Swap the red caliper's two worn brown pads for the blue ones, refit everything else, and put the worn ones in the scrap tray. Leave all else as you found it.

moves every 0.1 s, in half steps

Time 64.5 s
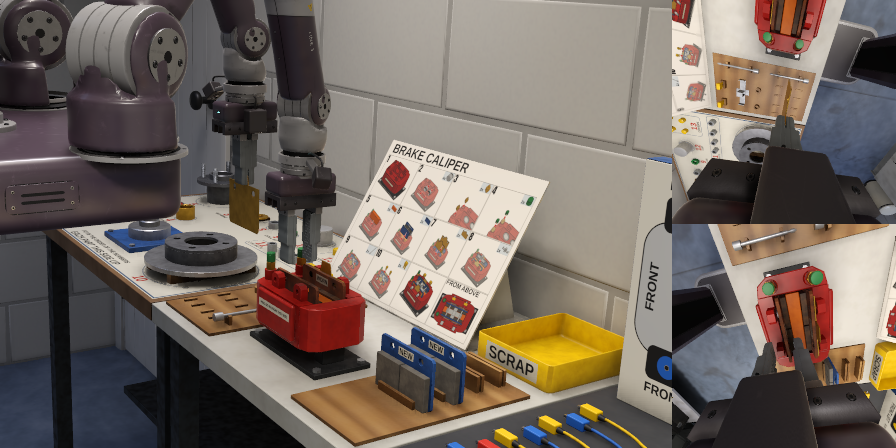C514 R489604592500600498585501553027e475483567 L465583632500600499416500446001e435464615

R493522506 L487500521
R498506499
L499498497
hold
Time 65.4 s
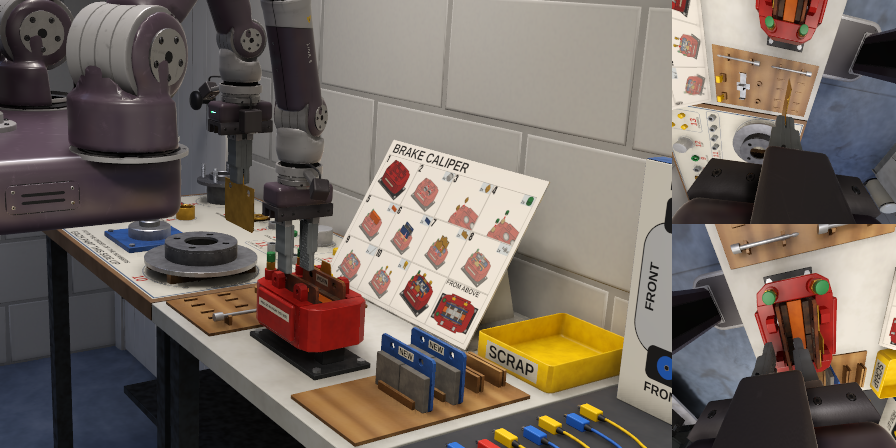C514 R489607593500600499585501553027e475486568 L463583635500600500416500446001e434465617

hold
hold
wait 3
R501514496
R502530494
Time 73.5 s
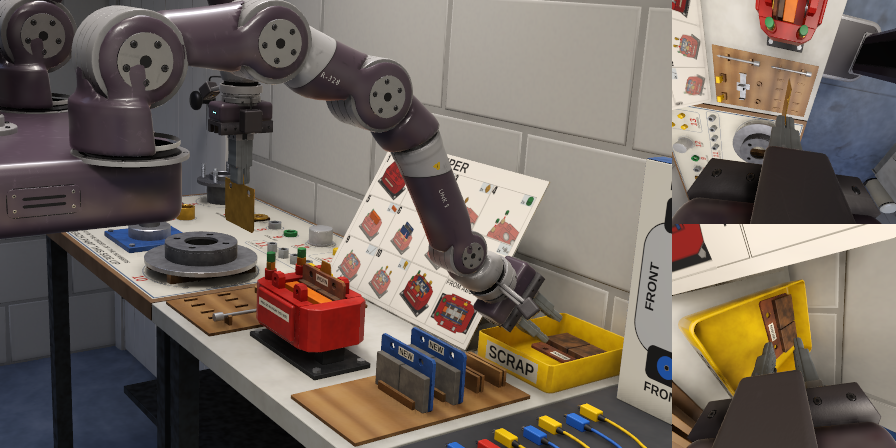C514 R584625590567563538555423532028e511533548 L464583635500600500416500446001e435464617

R425478455482500527500
R420478448479500530500
R417480445478498532500
R417480445479498535500
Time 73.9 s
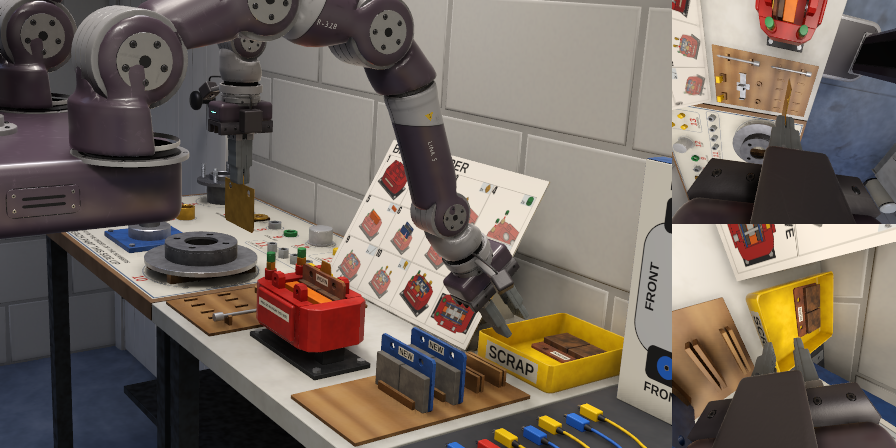C514 R568620579552581529569441542028e510514547 L464583635500600500416500446001e435464617

R415478444479498537500
R413478443479498537500
R413478443479498535500
R415478444479498535500e482454486 Le501500503
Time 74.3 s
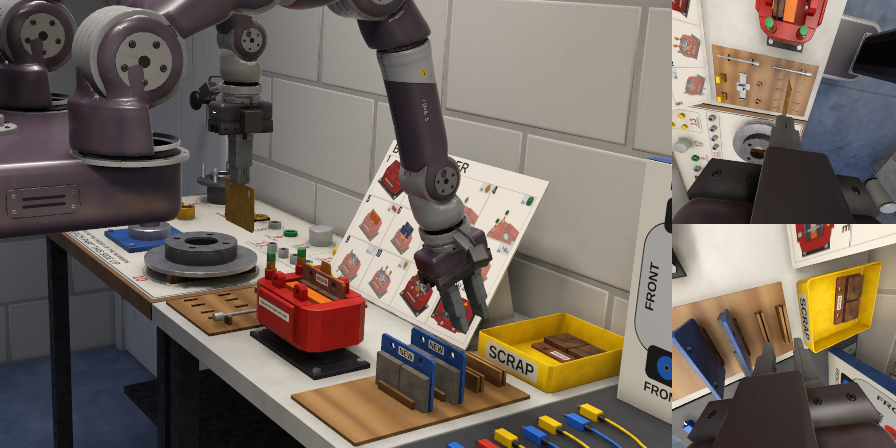C514 R550615568530594517580465549028e508500545 L464583635500600500416500446001e435464617

R413480443479498535500e480460485
R412484445481498536500
R420494448482498534500
R434504456484498528500
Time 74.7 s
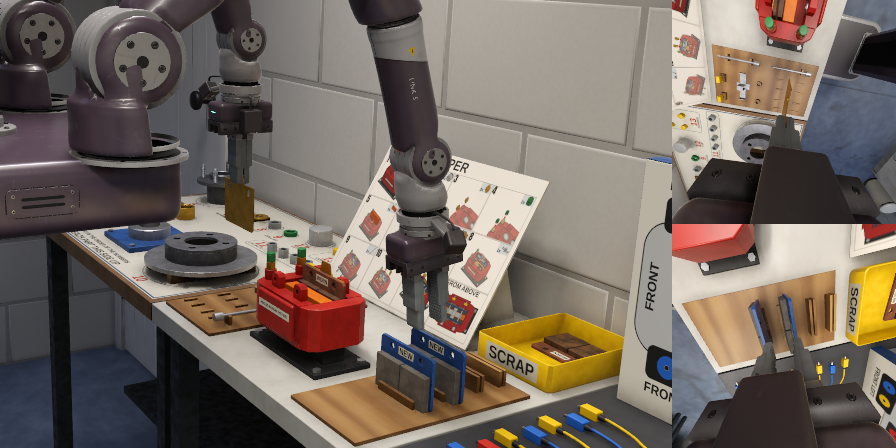C514 R534613557508600504584491553028e504492542 L464583635500600500416500446001e435464617

R454518471488500519500
R473526482493500512500
R488518493
hold
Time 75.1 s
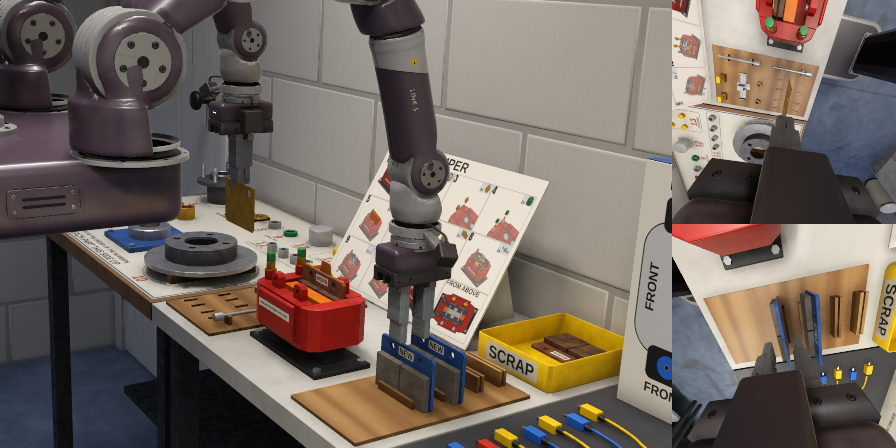C514 R529617554501600500584499554028e506495542 L464583635500600500416500446001e435464617

R496498499
hold
hold
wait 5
R498500499
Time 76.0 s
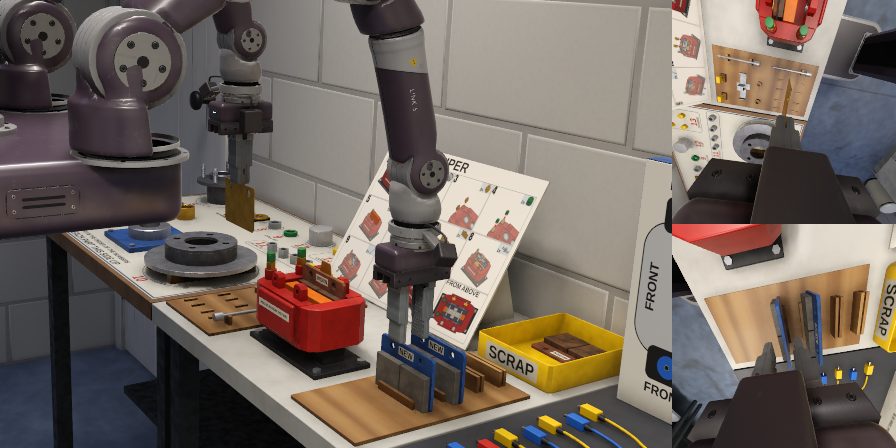C514 R529617554500600500584500554028e506495542 L464583635500600500416500446001e435464617

hold
hold
hold
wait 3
R498508499
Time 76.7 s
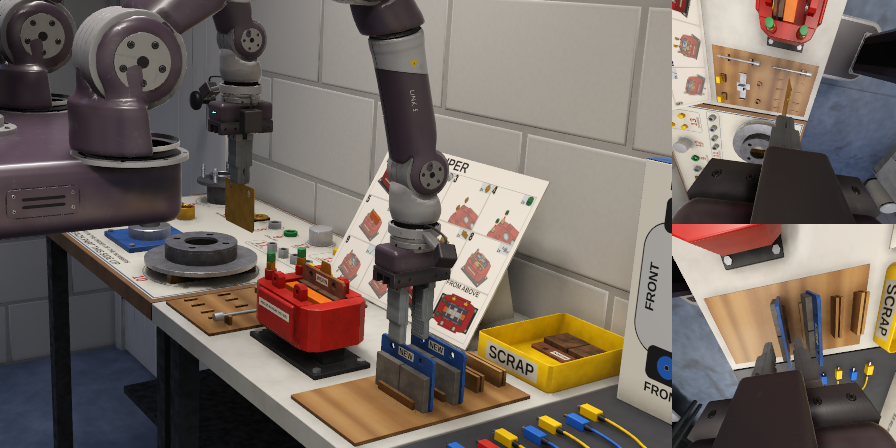C514 R529617554501600500584500554028e506495542 L464583635500600500416500446001e435464617

R500520500
R499526502
R497524501
R498522499
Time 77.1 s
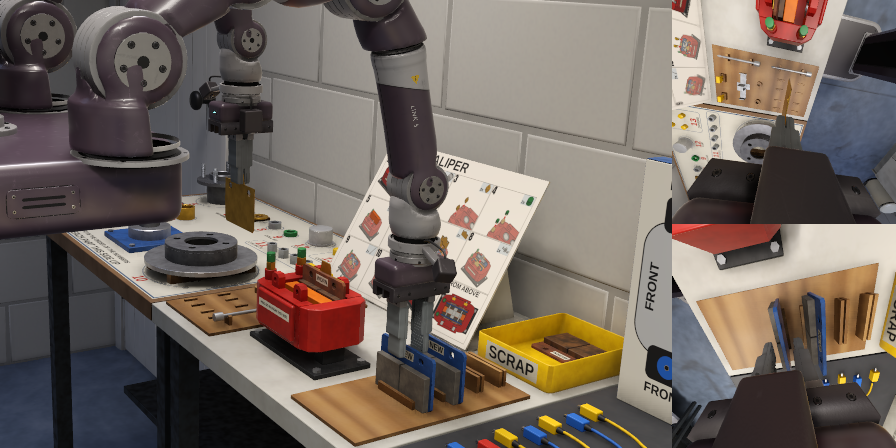C514 R529623554500600500584500554028e507500543 L464583635500600500416500446001e435464617

R498518499
R500510500
hold
hold
hold
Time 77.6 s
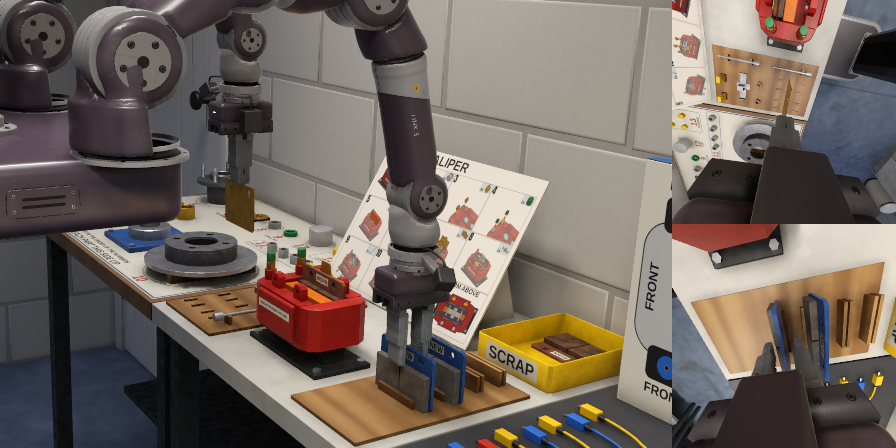C514 R529625554500600500584500554028e508502543 L464583635500600500416500446001e435464617

R496498499498500499472
hold
R498498499
hold
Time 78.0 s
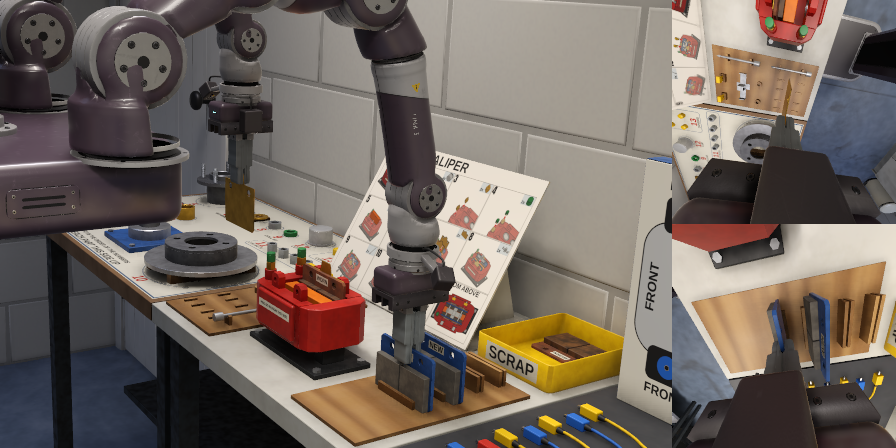C514 R529625554501600499584500554005e507502543 L464583635500600500416500446001e435464617

R498488499
R498470499
R497456501500504500500
R497448503500508500500
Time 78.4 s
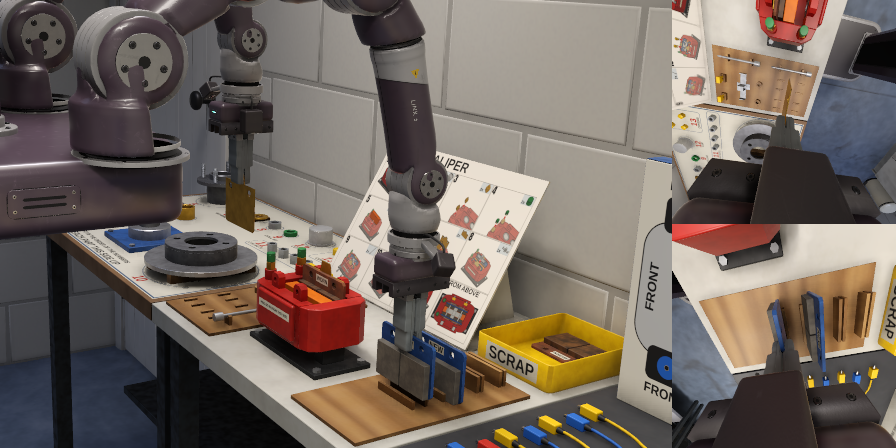C514 R529619554500600499585500552005e506498543 L464583635500600500416500446001e435464617

R491452507500516500500
R487458512500524500500
R483464515500532500500
R481468516502536501500
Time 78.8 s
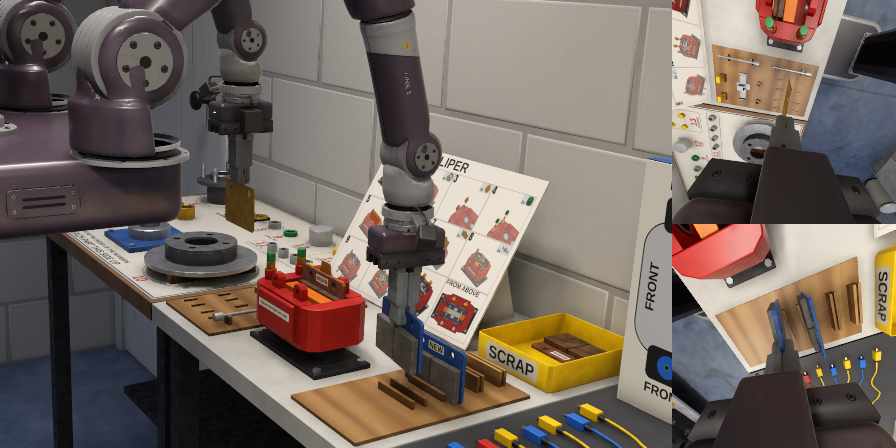C514 R526611557501600499594500535005e503491544 L464583635500600500416500446001e435464617

R481468516502538501500
R481470514500538500500
R483472515500538500500
R481476514500538500500
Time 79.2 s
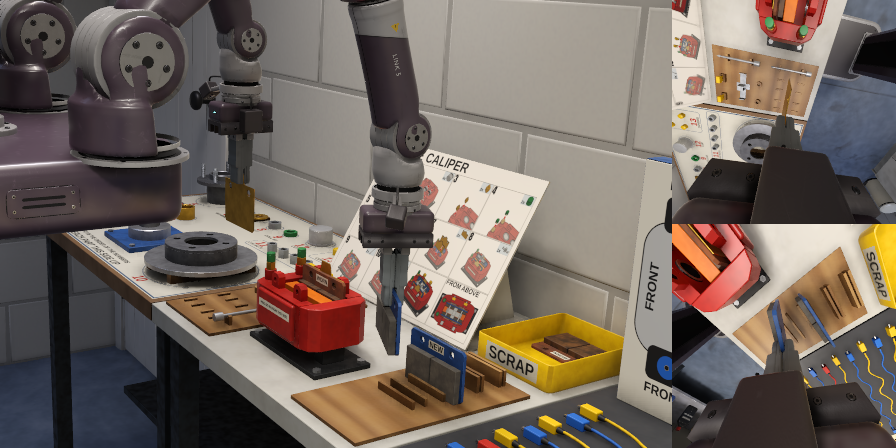C514 R523606560500600499600500507005e499486545 L464583635500600500416500446001e435464617

R482476517500538500500
R482476517500538500500
R481478514500538500500
R481478514500538500500
